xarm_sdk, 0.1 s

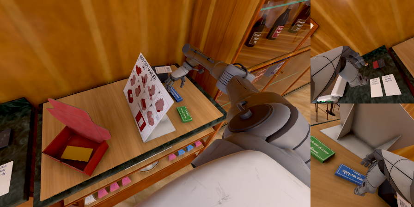R 590 -562 72, 1 4 -100, 28 96 4, 80, tips 11 3 134, 25 99 136, 6 100 135, -12 100 131. L 562 452 401, 21 1 -98, -97 -9 -21, 40, tips 14 -22 134, 25 -79 136, 6 -78 135, -11 -79 132. Base. Head -36 50. Camera 117 -46 723, 52 -38 -76, -59 -81 0
right.set_servo_cartesian([589.9, -561.5, 71.6, 177.8, 0.2, 163.8])
right.set_gripper_position(660)
right.move_thumb(10.8, 2.7, 133.6)
right.move_index(25.3, 99.1, 135.6)
right.move_middle(6.4, 99.7, 135.2)
right.move_ring(-11.7, 100.4, 131.3)
left.set_servo_cartesian([561.9, 452.4, 401.4, -167.6, -0.4, -84.9])
left.set_gripper_position(328)
left.move_thumb(13.9, -22.4, 134.4)
left.move_index(25.2, -79.0, 135.5)
left.move_middle(6.4, -78.3, 135.3)
left.move_ring(-10.9, -78.7, 131.7)
base.move(0.0, 0.0, 0.0)
head.move(-36.3, 49.6)

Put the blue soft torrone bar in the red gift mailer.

right.set_servo_cartesian([590.5, -556.5, 56.3, 178.2, -0.1, 167.3])
right.set_gripper_position(663)
right.move_thumb(11.1, 2.4, 133.6)
right.move_index(25.3, 99.3, 135.6)
right.move_middle(6.4, 100.1, 135.2)
right.move_ring(-11.7, 100.6, 131.3)
left.set_servo_cartesian([562.2, 452.6, 401.3, -167.7, -0.4, -84.9])
left.set_gripper_position(329)
left.move_thumb(13.4, -22.1, 134.3)
left.move_index(24.5, -78.6, 135.0)
left.move_middle(6.4, -78.5, 135.4)
left.move_ring(-10.9, -78.8, 131.7)
base.move(0.1, -0.1, 0.0)
